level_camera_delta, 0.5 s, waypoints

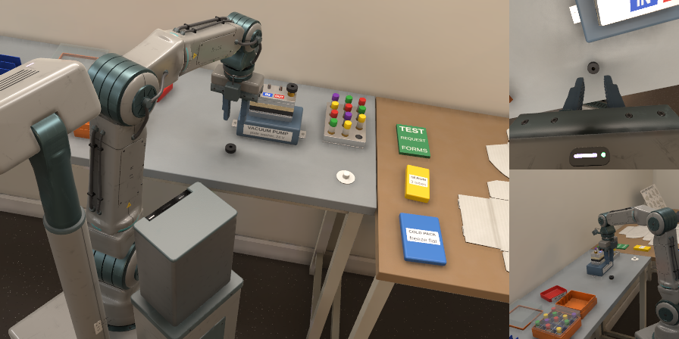R 27 824 1003, 1 100 -1, 95 -1 -30, 30. Base. Camera 931, 6 70 71, 100 -9 0

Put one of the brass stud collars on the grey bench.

R526431545500604500500 B500500500
